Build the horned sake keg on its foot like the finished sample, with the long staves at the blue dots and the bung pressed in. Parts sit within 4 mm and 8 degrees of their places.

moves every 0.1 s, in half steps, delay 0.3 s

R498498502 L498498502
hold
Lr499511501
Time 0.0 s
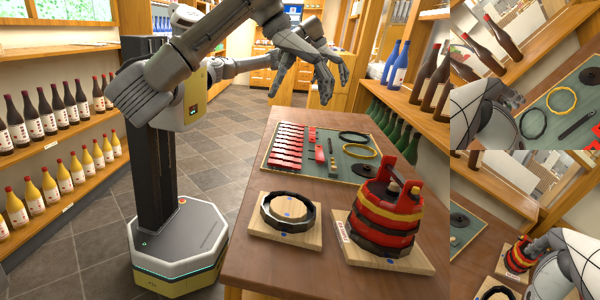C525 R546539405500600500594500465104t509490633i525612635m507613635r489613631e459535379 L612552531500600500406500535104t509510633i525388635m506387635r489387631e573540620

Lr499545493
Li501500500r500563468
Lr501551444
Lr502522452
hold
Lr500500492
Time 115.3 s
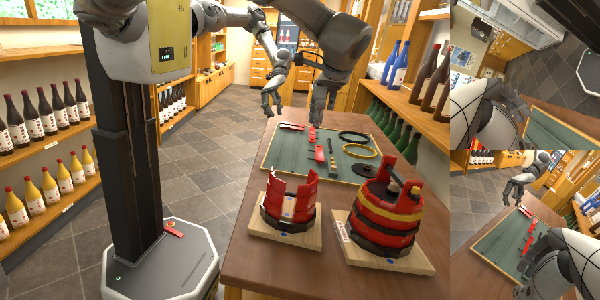C525 R564558416499600498527502596021t515532634i525569635m506569635r489543571e490479348 L552580505523593470571505570042t514478634i525420636m507421635r489457571e533492604

L424568556529504536500
L417576549522504531500
L413580545516506528500
L412582539511504522500
L411582532508502517500
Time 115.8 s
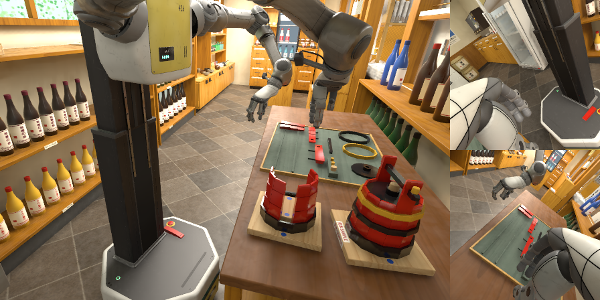C525 R564558416499600498527502596021t515532634i525569635m506569635r489543571e490479347 L536594524487599504569507572042t514478634i525420636m507421635r489457571e537496601

L408584524506500513500
L407584516505498509500
L404584505502496502500
L404582497501494496500
L403582489499492492500
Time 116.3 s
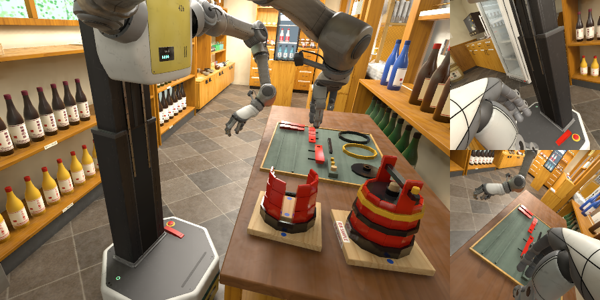C525 R564558416499600498527502596021t515532634i525569635m506569635r489543571e490479347 L512616534467593514569513572042t514478634i525420636m507421635r489457571e537512600

L404580481496490487500
L403578475494488483500
L403578471495486479500
L403578471495486479500
L405576469495488479500
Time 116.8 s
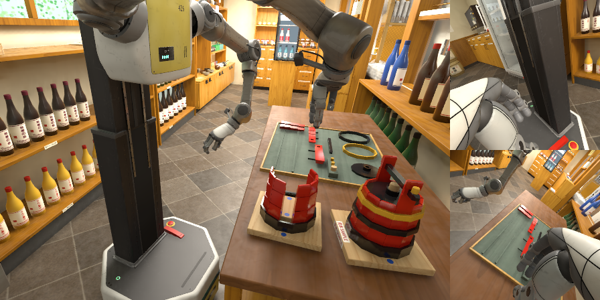C525 R564558416499600498527502596021t515532634i525569635m506569635r489543571e490479347 L486639533469594512564511576042t514478634i525420636m507421635r489457571e530532598

L413570470494488481500e489576446
L423562473494490483500e510570427
L427560476494490485500e498570427
L426564480496490483500e463572447
L426560478496490483500
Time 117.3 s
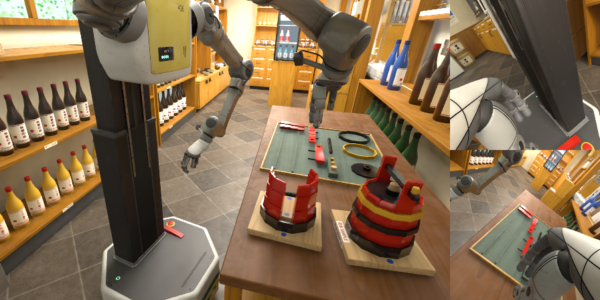C525 R564558416499600498527502596021t515532634i525569635m506569635r489543571e491479348 L462660525485599505556504583042t514478634i525420636m507421635r489457571e522553590

L438550484498492486500
L457534488497494492500
L481514493499498496500
hold
hold
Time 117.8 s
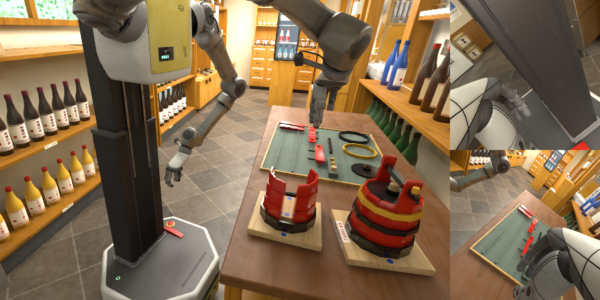C525 R564558416499600498527502596021t515532634i525569635m506569635r489543571e491479348 L444676519498600501549500587042t514478634i525420636m507421635r489457571e511571578

L498500500
hold
L498502500
R498496500e500506500 L498504500e504506497
Re500508500 L498508500e504512497
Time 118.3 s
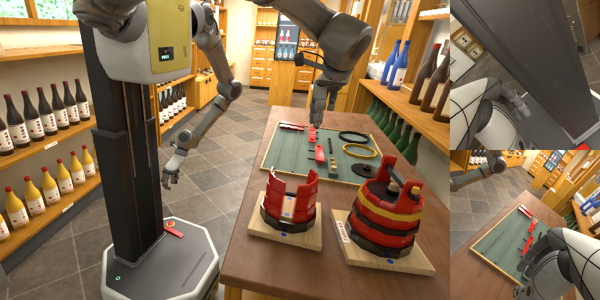C525 R564558416499600498527502596021t515532634i525569635m506569635r489543571e491479348 L442678518500600500548500588042t514478634i525420636m507421635r489457571e508572577

Re500508500 L500514500e504514499
Re500510500 L500516500e502518500
Re498512500 L498520500e502522500
Re498514500 L498524500e502524500
Re498514502 L498526500e502526500
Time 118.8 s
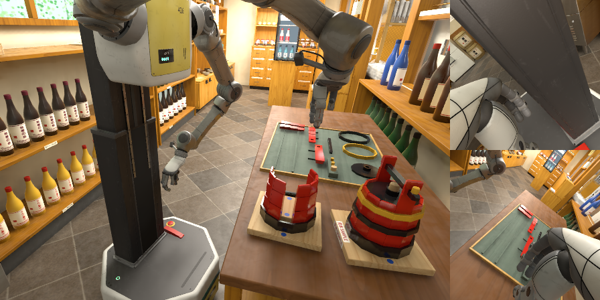C525 R564558416499600498527502596021t515532634i525569635m506569635r489543571e490480348 L442680518500600500548500588042t514478634i525420636m507421635r489457571e508575577

Re498518502 L500530500e502530500
Re496520501 L500532500e502534500
Re496520501 L498536500e502536500
Re496520501 L498536500e502538500
Re496524501 L498538500e502540500
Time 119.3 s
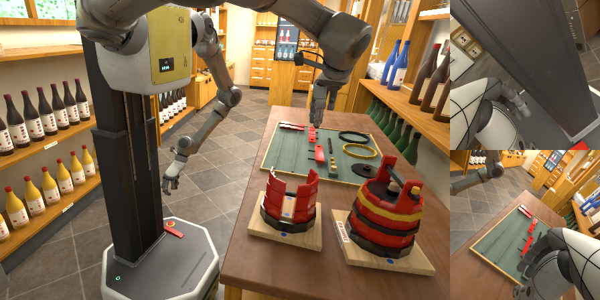C525 R564558416500600498527502596021t515532634i525569635m506569635r489543571e489483347 L442687518500600500548500588042t514478634i525420636m507421635r489457571e508581577

Re496524501 L500542500e502542500
Re496526501 L500544500e502544498
Re497526504 L498544500e502544498
Re497526504 L498544500e500544498
Re497526504 L498546500e500544500
